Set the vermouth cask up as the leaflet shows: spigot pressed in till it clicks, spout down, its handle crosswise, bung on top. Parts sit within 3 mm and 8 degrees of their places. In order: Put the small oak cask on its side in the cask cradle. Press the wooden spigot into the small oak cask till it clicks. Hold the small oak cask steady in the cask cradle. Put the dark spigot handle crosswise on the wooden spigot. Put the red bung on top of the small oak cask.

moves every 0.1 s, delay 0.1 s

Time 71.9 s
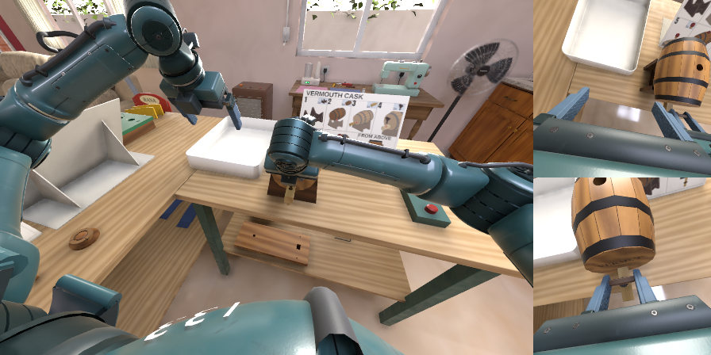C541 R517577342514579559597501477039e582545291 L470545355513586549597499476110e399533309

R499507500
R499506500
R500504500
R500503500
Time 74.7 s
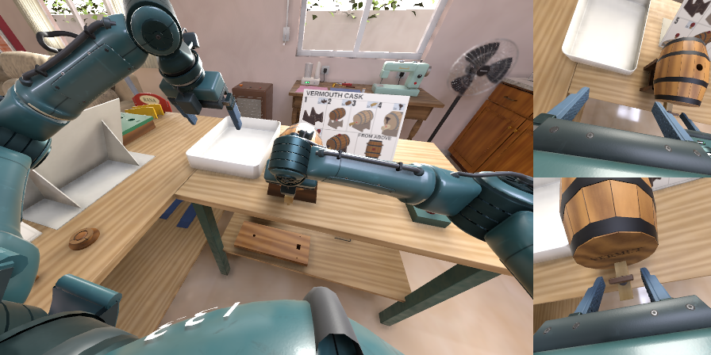C541 R517582341514579559597501477063e582548291 L470545355513586549597499476110e399533309

R523479488
R534484486499499501500
R542490486498499501500
R547497489497499500500
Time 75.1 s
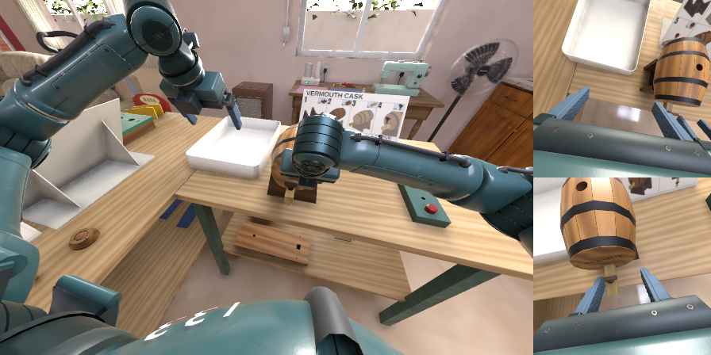C541 R527574336512580559598502478063e592545287 L470545355513586549597499476110e399533309

R548504492497499500500
R549509496497500500500
R550512499497501500500
R549513502497501500500
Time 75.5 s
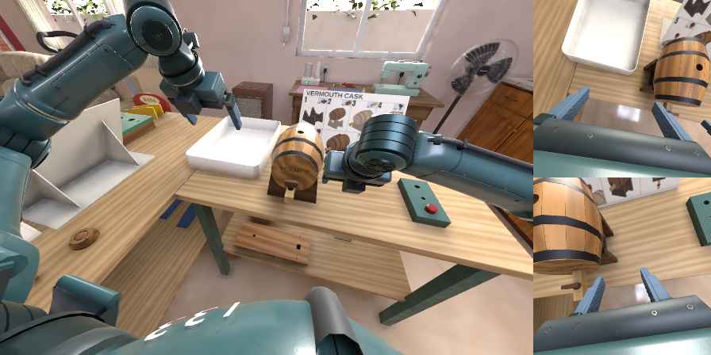C541 R548574332511582556598501479063e610546274 L470545355513586549597499476110e399533309

R549514505497501500497
R549514506
R549514506499501500500
R549513506499501499500
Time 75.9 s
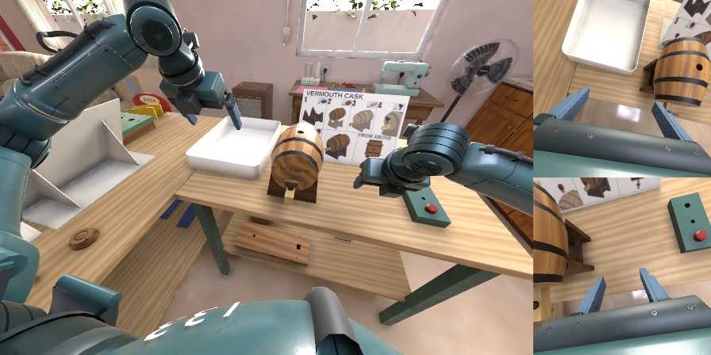C541 R570580334511584552598501478060e622548259 L470545355513586549597499476110e399533309

R549514506499501499500
R550514505
R549513503500501500500
R549513501500502500500
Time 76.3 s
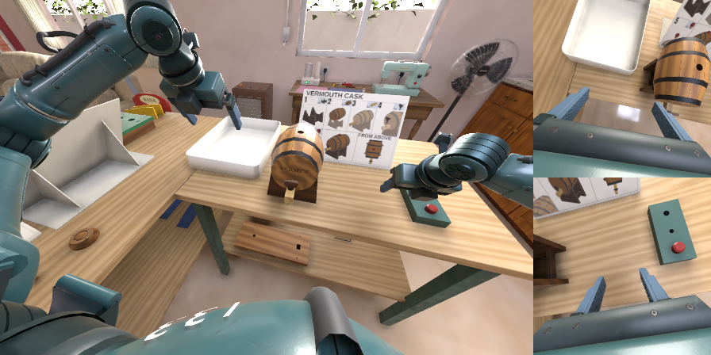C541 R592586337512585551597500477060e628549248 L470545355513586549597499476110e399533309

R549514500
R549514499500501500500
R548514498500501501500e505497482
R543513499
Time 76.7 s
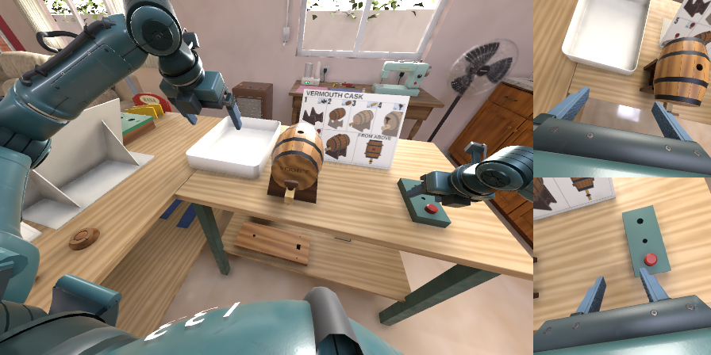C541 R614593337513585551597500475060e631550238 L470545355513586549597499476110e399533309

R537513500501501500500
R527512501
R517509502
R507506503500500499500
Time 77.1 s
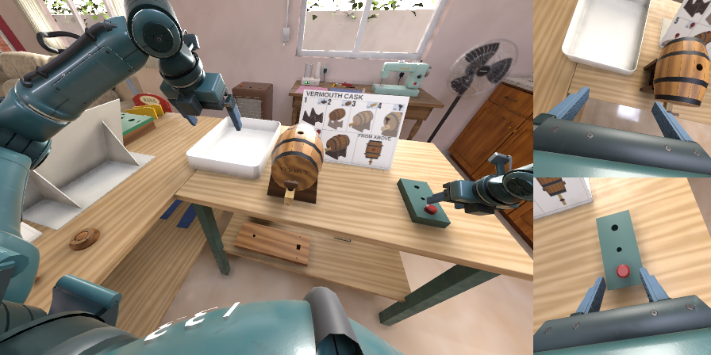C541 R630599337513585551596501474060e632550234 L470546355513586549597499476110e398533309

R502504502
R500502501
hold
hold
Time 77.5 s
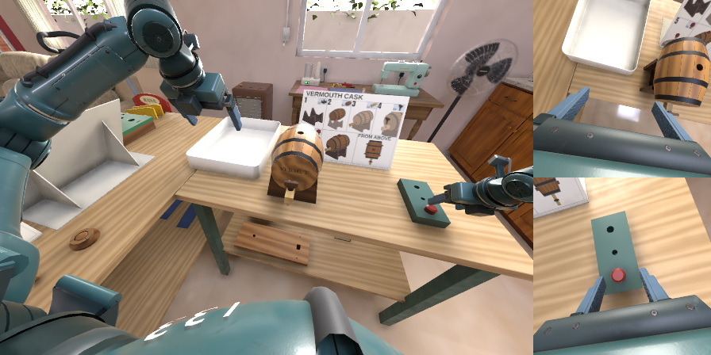C541 R632601338514585551597500474060e632551235 L470546355513586549597499476110e398533309

R498502502
R496505504500500500494
R496512505
R496516507501500500495
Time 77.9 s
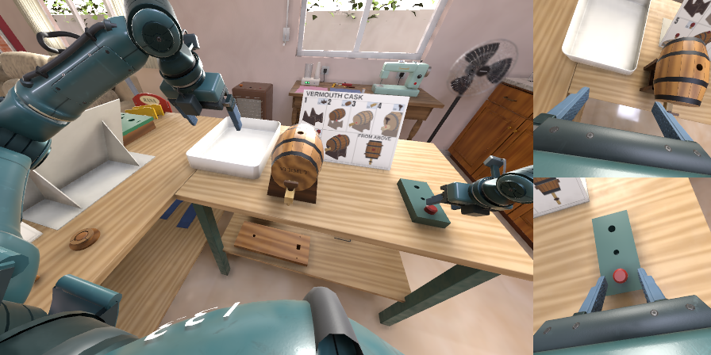C541 R631602339514585551597500474054e632551236 L470546355513586549597499476110e398533309

R497518506
R499516505
R500511503
R500506502
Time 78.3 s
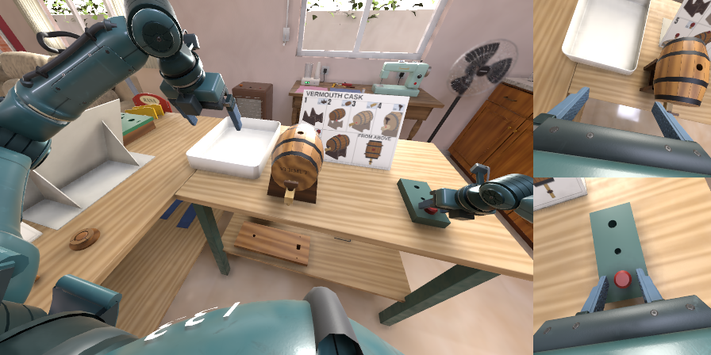C541 R630610342514584552596500474049e630554238 L470546355513586549597499476110e398533309

hold
hold
R500502500499500500460
R500502500499500500460
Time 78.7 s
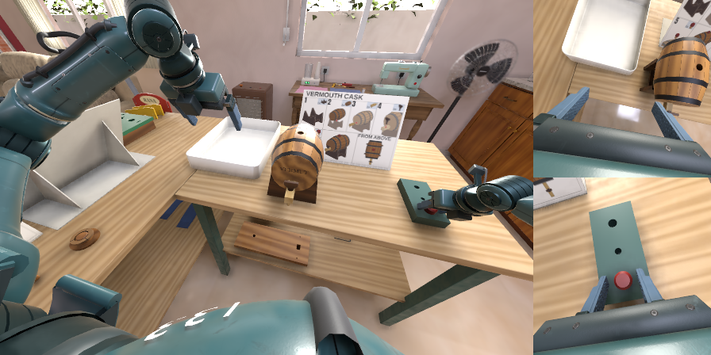C541 R630610342514584552597501474049e630555239 L470546355513586549597499476110e399533309

R501502500500500500460
R502502499500500500463
hold
hold
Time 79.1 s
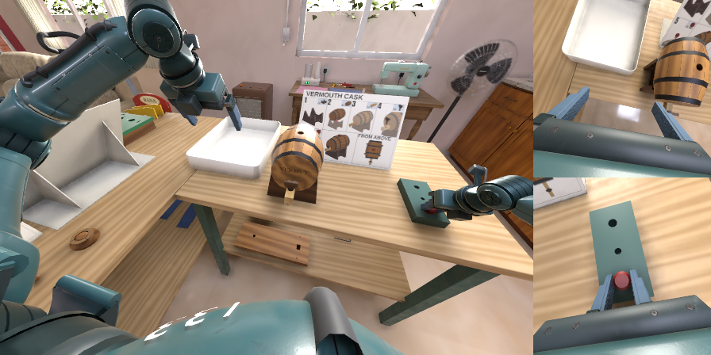C541 R630610342513584552597501474028e630555239 L470546355513586549597499476110e399533309

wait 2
R500499500
R500496500
R500488500
R500481500
R500479500
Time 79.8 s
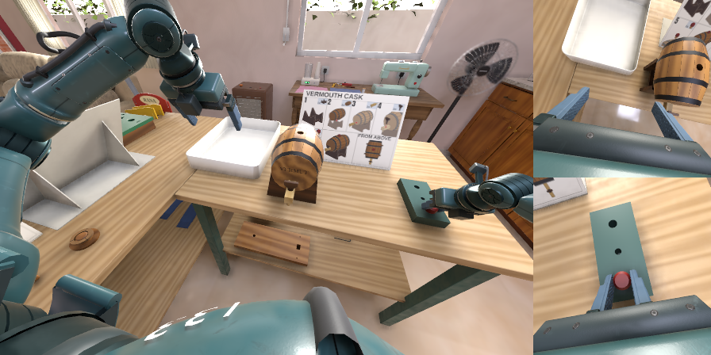C541 R630608342514585552597500474028e630554239 L470546355513586549597499476110e398533309

R500481500
R500487500
R500492501
R500496500
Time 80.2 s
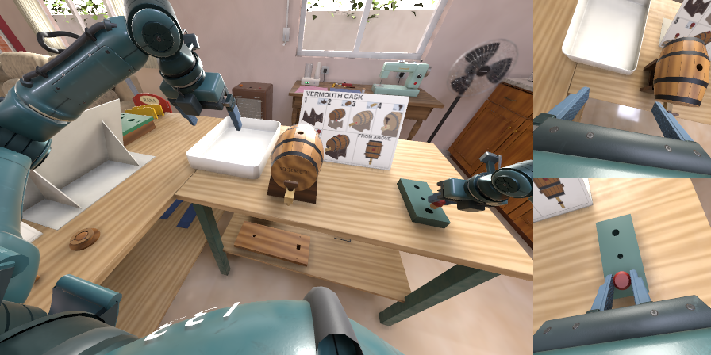C541 R630600342514585552597500474028e631552238 L470546355513586549597499476110e398533309

R500499500
hold
hold
R495497503
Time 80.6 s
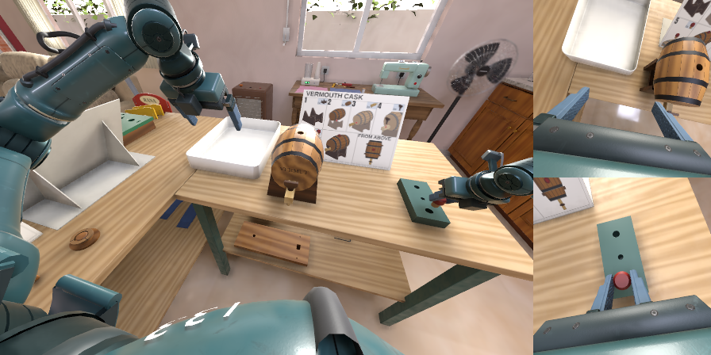C541 R630599342514584552597500474028e631552238 L470546355513586549597499476110e398533309

R489493506
R481487511500499501500
R474483515
R466479519499499501500
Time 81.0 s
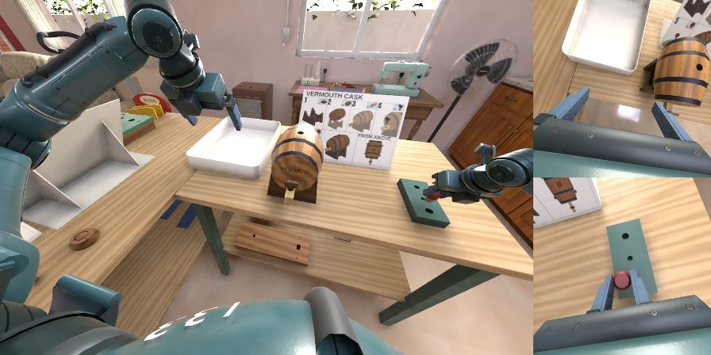C541 R624595345512585552597501475028e630551242 L470546355513586549597499476110e398533309

R462477521e489490530
R460476521499499501500e487490531
R460475520499499501500e485492530
R460476519e483490531
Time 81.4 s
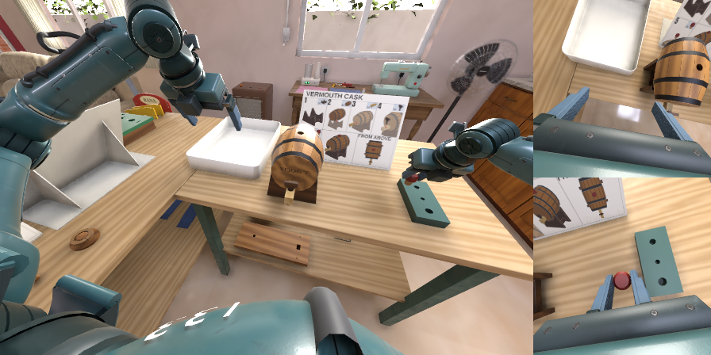C541 R607585354510586550597502476028e625548254 L470546355513586549597499476110e399533309

R459476518e481489531
R459476517
R460475517499499500500
R459475516
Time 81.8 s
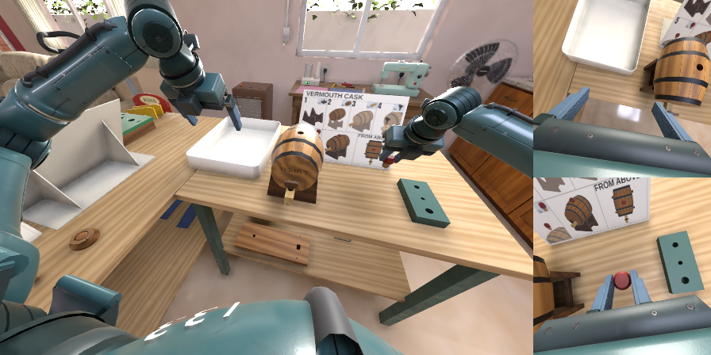C541 R589574362510586550597502477028e617544267 L470546355513586549597499476110e398533309

R458475515500500500500
R458475513
R458475513501500499500
R458475512
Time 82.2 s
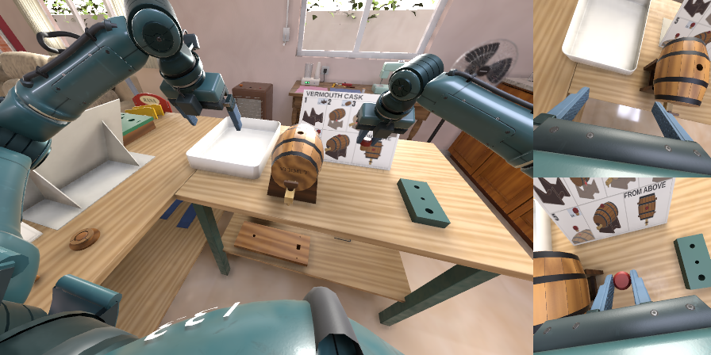C541 R571563368510586549597502477028e605538279 L470546355513586549597499476110e398533309

R457476511501501499500
R456478510501501499500
R455480510
R453484509501500499500
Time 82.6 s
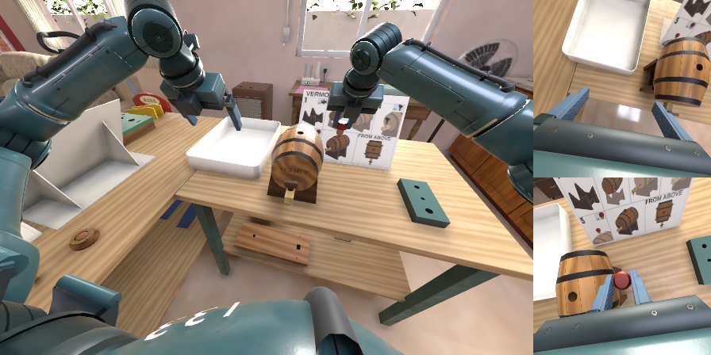C541 R551553373512586550597501476028e590531288 L470546355513586549597499476110e398533309

R453488507
R457494506502500499500
R464499505e469493506
R475504504e479496503
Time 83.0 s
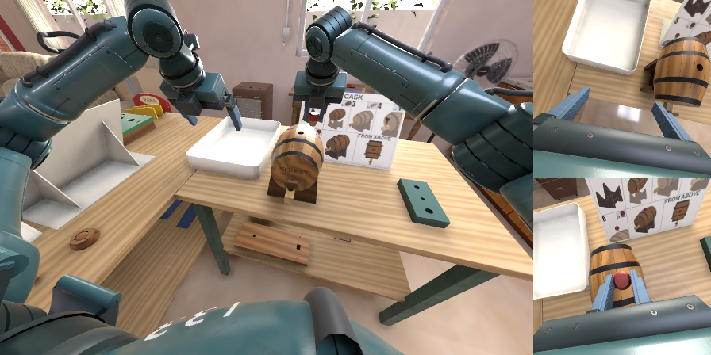C541 R531549376513585551597500476028e572526293 L470546355513586549597499476110e399533309

R484506502
R493506501
R499504500
R500502500
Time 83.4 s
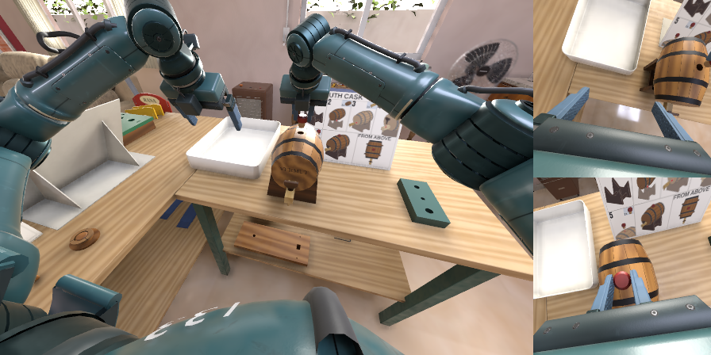C541 R525551377513585552597500476028e566526294 L470546355513586549597499476110e399533309

R500501500
hold
hold
R500502500
R500504500
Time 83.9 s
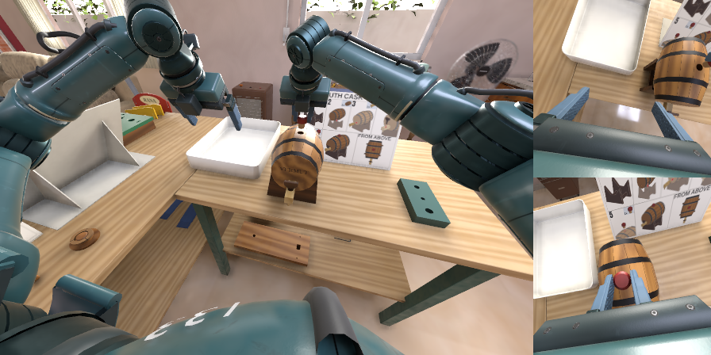C541 R525552377513585552597500476028e566526294 L470546355513586549597499476110e398533309

R500506500500500501500
R500508499
R500508499499500501500
R500507500
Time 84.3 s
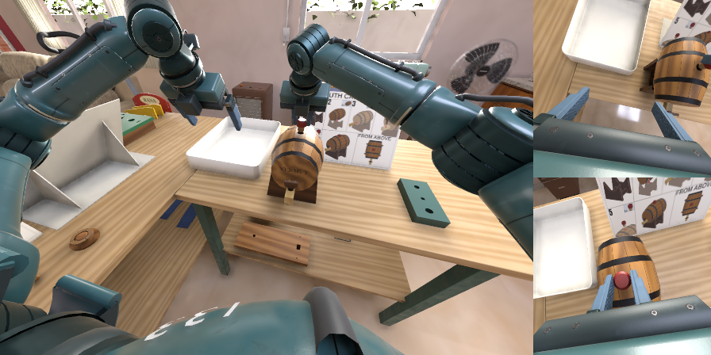C541 R525555376512585551597501476028e567528294 L470546355513586549597499476110e398533309

R500506500
R500504500
hold
hold
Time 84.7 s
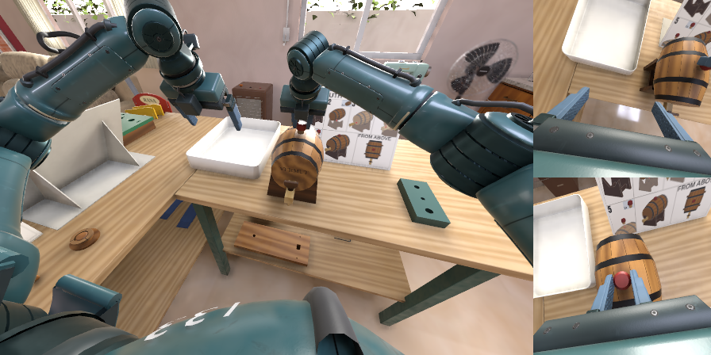C541 R525557376512585551597501476028e568529294 L470546355513586549597499476110e398533309

R500502500
R500505500
R500507500
R500508500
R500507500
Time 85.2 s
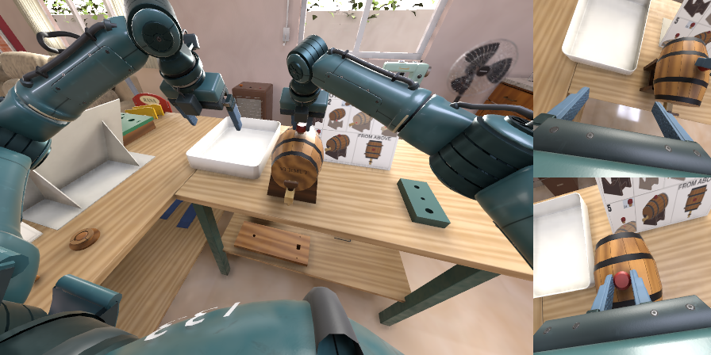C541 R525559376512585551597501476028e568530294 L470546355513586549597499476110e398533309

R500505500
hold
hold
R500503500499500500524
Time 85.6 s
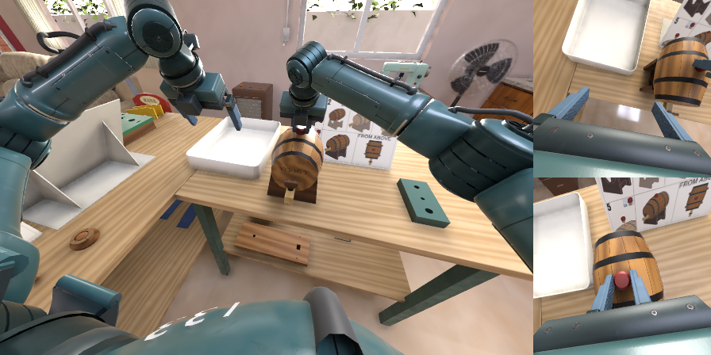C541 R525560376512585551597501476028e568531294 L470546355513586549597499476110e398533309

hold
hold
hold
hold
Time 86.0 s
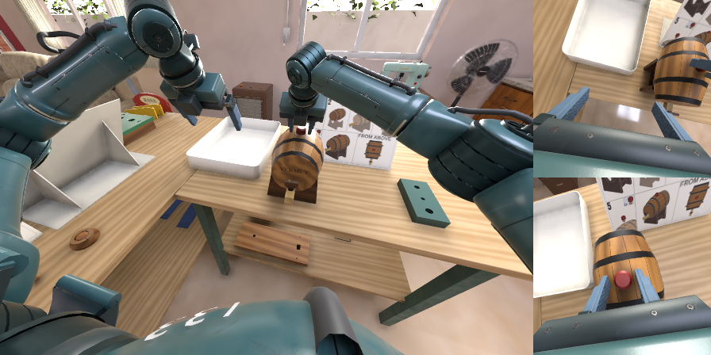C541 R525561376512585551597501476049e568531294 L470546355513586549597499476110e399533309

hold
hold
hold
R499496499
R499491497
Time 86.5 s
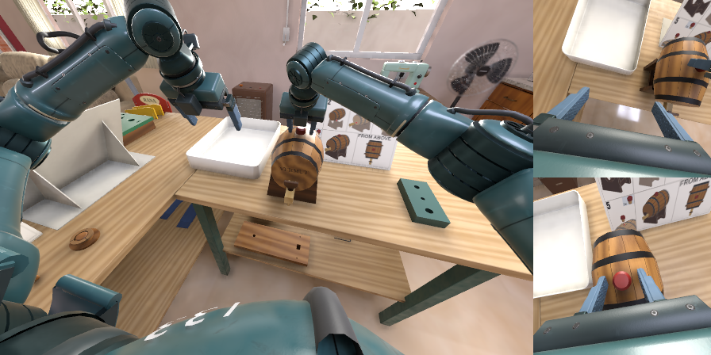C541 R525561376512585551597501476052e568531294 L470546355513586549597499476110e398533309

R499485494
R500481491
R500478484
R500477476
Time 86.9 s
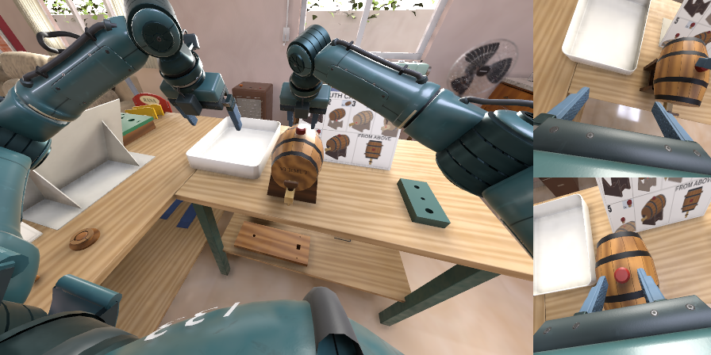C541 R525554373512585551597501476052e569528294 L470546355513586549597499476110e399533309

R501478469
R502480465
R502483466
R502485470e514490494
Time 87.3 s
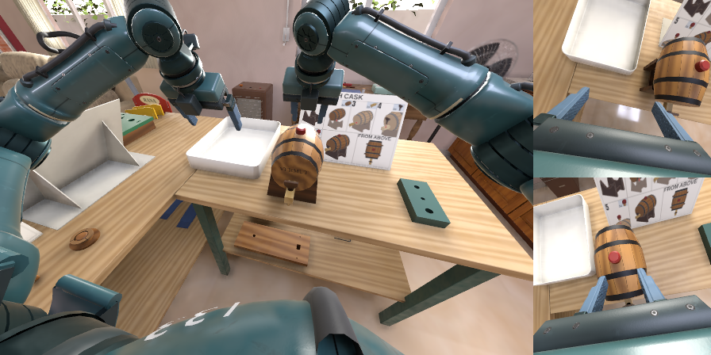C541 R526544359512585551597501476052e576525292 L470546355513586549597499476110e398533309

R501489478e509488495
R500493486e505489496
R500497494
hold
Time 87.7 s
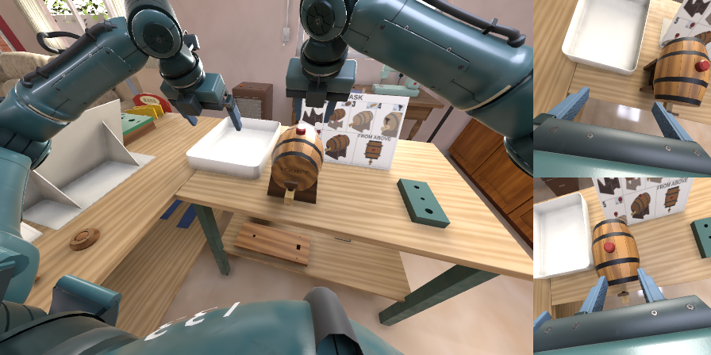C541 R526540350512585551597501476052e581521289 L470546355513586549597499476110e398533309

hold
hold
hold
hold
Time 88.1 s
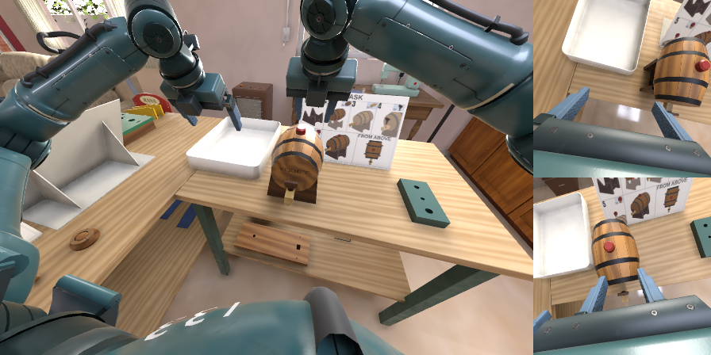C541 R526540350512585551597501476052e581520289 L470546355513586549597499476110e398533309

hold
hold
hold
hold
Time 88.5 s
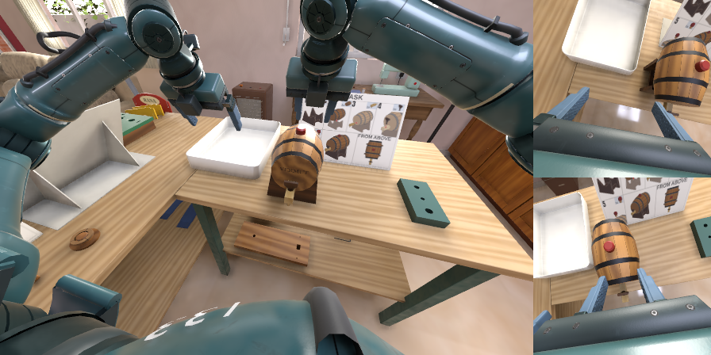C541 R526540350512585551597501476052e581520289 L470546355513586549597499476110e398533309

done
